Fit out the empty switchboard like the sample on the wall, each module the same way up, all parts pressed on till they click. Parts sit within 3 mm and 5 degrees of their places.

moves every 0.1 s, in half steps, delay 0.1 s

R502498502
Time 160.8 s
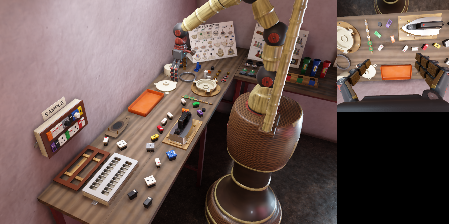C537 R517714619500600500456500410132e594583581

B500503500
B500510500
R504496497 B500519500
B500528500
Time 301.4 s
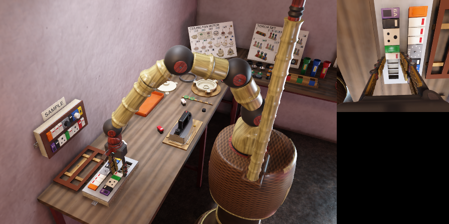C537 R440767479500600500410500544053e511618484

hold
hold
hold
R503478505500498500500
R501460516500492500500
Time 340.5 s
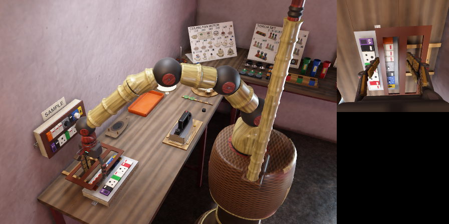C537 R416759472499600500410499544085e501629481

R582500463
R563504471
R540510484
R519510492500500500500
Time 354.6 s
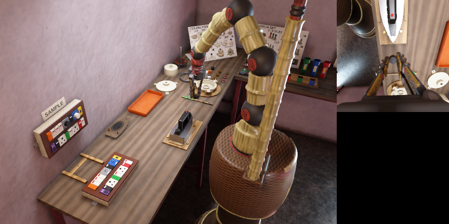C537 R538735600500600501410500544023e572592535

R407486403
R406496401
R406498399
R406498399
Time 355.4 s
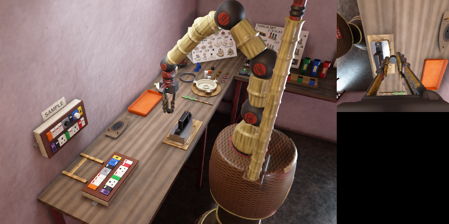C537 R498733558501600501410501544023e559588515

R407510403
R407516403
R409524402
R407526405
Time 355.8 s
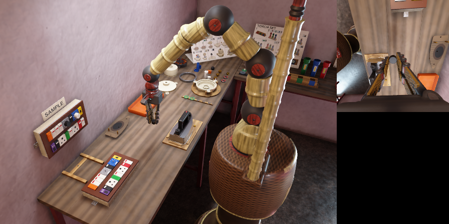C537 R477735538501600501410501544023e548591509

R409528404
R409528404
R409528406
R407526407
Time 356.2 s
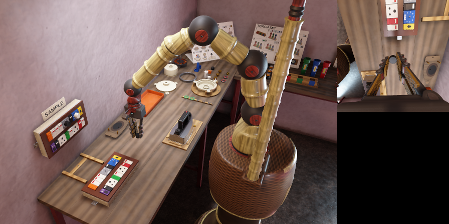C537 R457742517501600501410501544023e534598502

R407526407
R409528404
R409528404
R412528408
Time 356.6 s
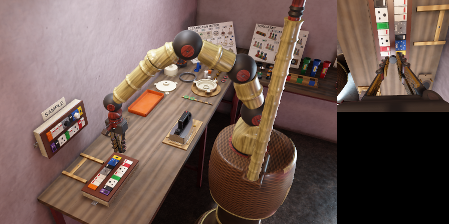C537 R437748497501600501410501544023e519608494

R425530423
R443534440
R468532464
R489526486
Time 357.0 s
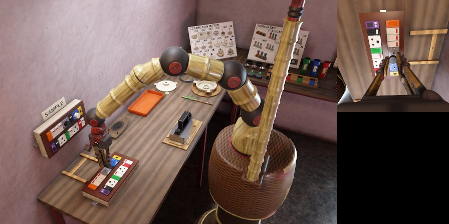C537 R423755482501600501410501544023e508620486

R500514498
hold
hold
hold
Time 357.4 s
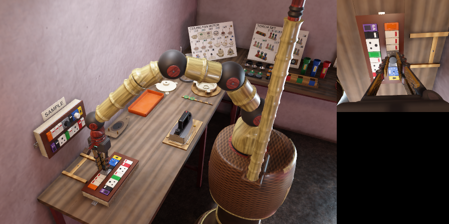C537 R422758481500600500410500544023e506623485

hold
hold
hold
R505494503
hold
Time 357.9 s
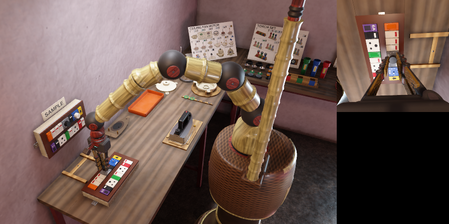C537 R422758481500600500410500544023e505623485

R502496502
hold
hold
R504500499
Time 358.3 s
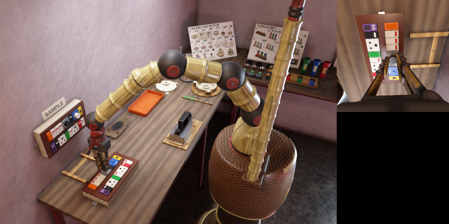C537 R422759481500600500410500544023e505623485

R504506499
R504510501
R502510502
R502510502
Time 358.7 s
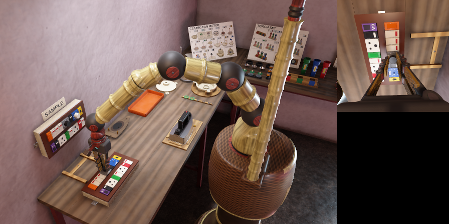C537 R422761481501600500410500544023e505624485

R502510500
R502510500
R502512500
R504514501
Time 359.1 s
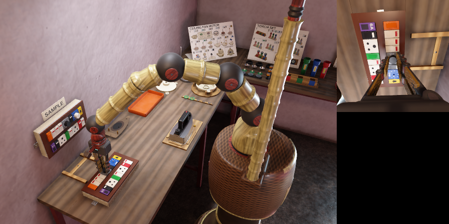C537 R422763481500600500410500544023e504626485

R504520501
R504524501
R504526499
R504528499
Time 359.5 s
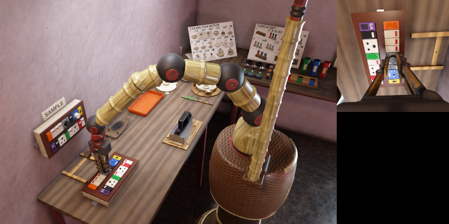C537 R422763481500600500410500544023e503627485

hold
hold
R504514499
R504502499
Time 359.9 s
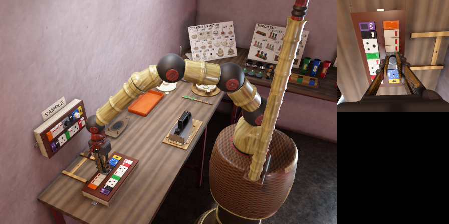C537 R422763481501600500410500544023e503627485

R504498499
R504494499
hold
hold
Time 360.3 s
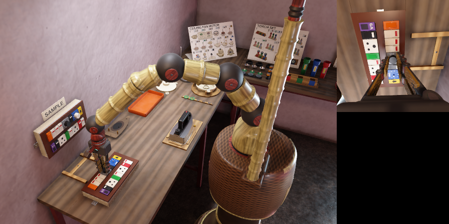C537 R422763481501600500410501544023e503626485

hold
R504494499500500502513
R504496499
hold
hold
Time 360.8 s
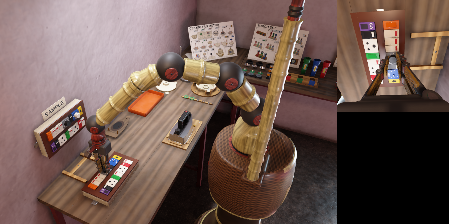C537 R422763481500600501410500544023e504626485

hold
hold
hold
hold
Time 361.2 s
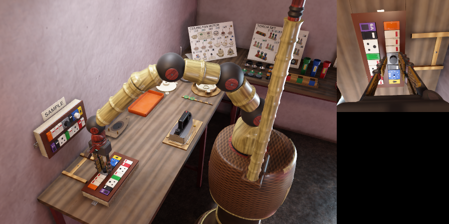C537 R422763481500600501410500544036e504625484

hold
R505474503
R510452510500498500500
R526444538498492500500
R549458570500486500504
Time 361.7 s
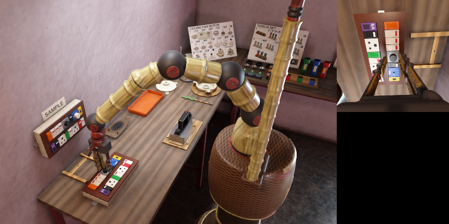C537 R422759482500600501410499543036e506622485

R564474595500482500500
R572488604500478498500
R575494607500476498500
R575496607502478500500
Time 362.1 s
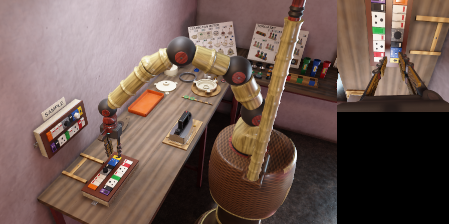C537 R435753500499600500405500531038e515613494

R575496609502478500500
R575494609502478498500
R575494609502478498500
R573496610502476500500
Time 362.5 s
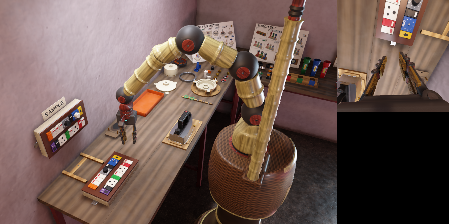C537 R452752526500600500401500513040e525606509

R575496609502476500500
R575496609502478498500
R575494609502478498500
R573494610502478500500
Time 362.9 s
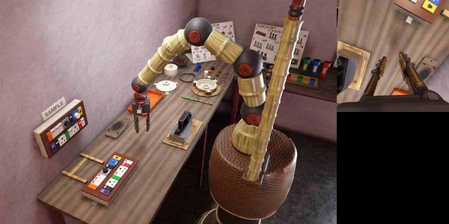C537 R468752549500600499400500496040e534604520

R573494610502478500500
R575496609502478498500
R575496609502478498500
R575496609502476500500
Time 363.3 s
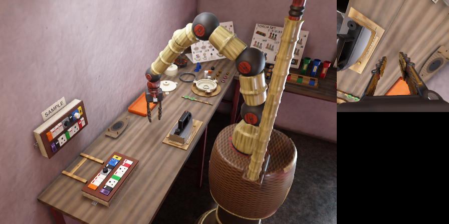C537 R482751570499600499402499481040e540603528

R576496611504476499500
R574494612504478499500
R571494610502478498500
R573496608502478498500
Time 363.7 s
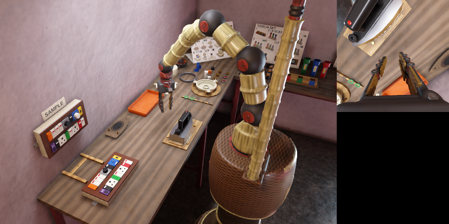C537 R500751596499600499407499463040e549605543

R573498610502478500500
R573498610502478500500
R573498608504478497500
R573502606504478497500
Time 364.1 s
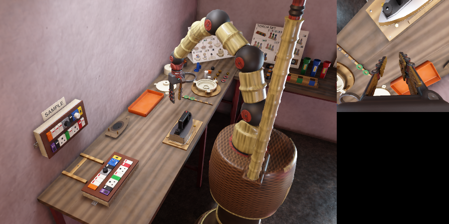C537 R513751617499600499414498449040e555609552

R573502608502476500500
R573504608502476500500
R573504608504478499500
R573502608504478499500
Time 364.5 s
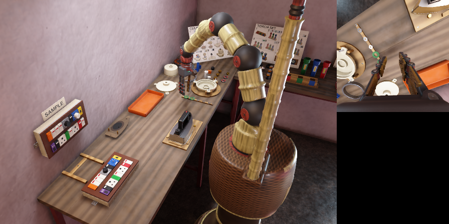C537 R529752640499600499424499435040e562616565

R573502606502478498500
R573504606502478498500
R572504604502478500500
R569502600504480499500
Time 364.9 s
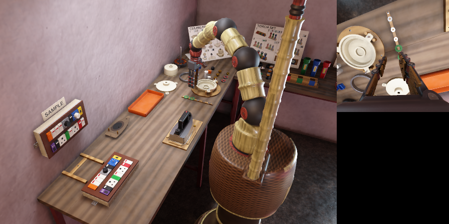C537 R545754663500600499436499423040e569627578

R560500586504482499500
R547500568502486500500
R530498545502490500500
R519498525504494499500
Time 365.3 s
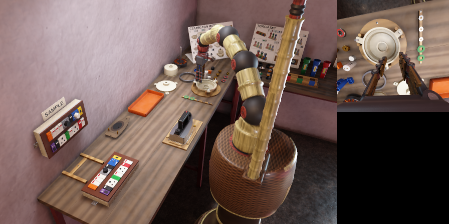C537 R559755684500600499447499415040e577643590

R508496509
R502494502
hold
R500498498500500500500
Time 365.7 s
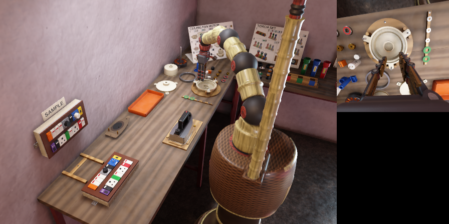C537 R560755686500600500449500414040e577644590

hold
R501496496
hold
B500494500
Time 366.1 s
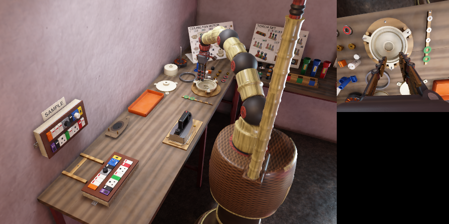C537 R560756687500600500449500414040e577644590

B500485500
B500474500
B500464500
B500457500
